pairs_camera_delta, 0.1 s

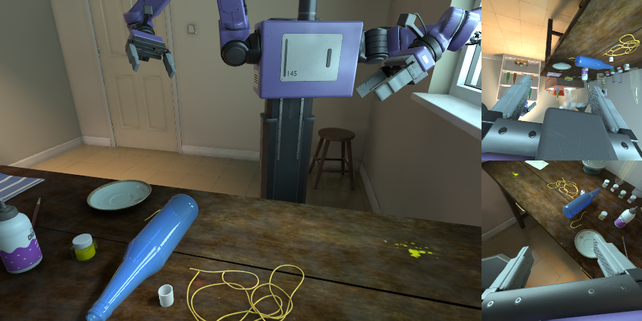R -245 -261 787, 36 84 -40, -76 2 -65, 94. L 306 -161 651, -77 61 20, -1 29 -96, 94. Camera 375, 0 -92 -39

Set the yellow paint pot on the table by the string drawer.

R: position x=-21 y=+29 z=-15 rotation rx=+2.1 ry=+3.6 rz=+1.8 | L: position x=+0 y=+0 z=+0
